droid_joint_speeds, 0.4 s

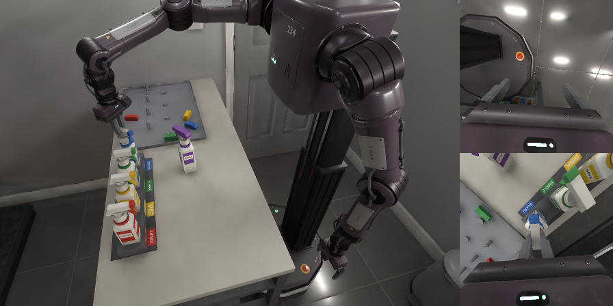R joints 92 17 -114 45 -74 17 161, 635 -208 1056, 0 0 -100, 64 77 0, 16. L joints -22 20 -58 33 8 -5 59, -59 281 568, -1 0 -100, 0 100 0, 110. Torso joints 904. Base. Camera 453 595 1625, -20 -70 -69, -96 28 0

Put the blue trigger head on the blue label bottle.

[0.00, -0.01, 0.01, 0.00, -0.01, -0.02, 0.04, 0.53, 0.00, 0.00, 0.00, 0.00, 0.00, 0.00, 0.00, 0.00, 0.000, 0.000, 0.000, 0.000]
